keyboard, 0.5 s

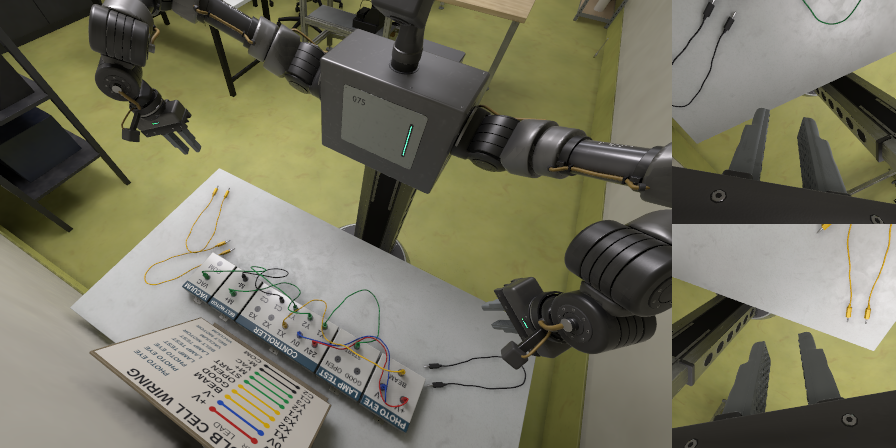R -359 555 577, 28 96 6, -96 28 2, 26. L 313 557 156, -8 96 28, -43 -28 86, 26. Base. Camera 946, 2 84 53, 100 -3 0

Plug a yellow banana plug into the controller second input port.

R> w1 L> a1 B 8 0 2.3
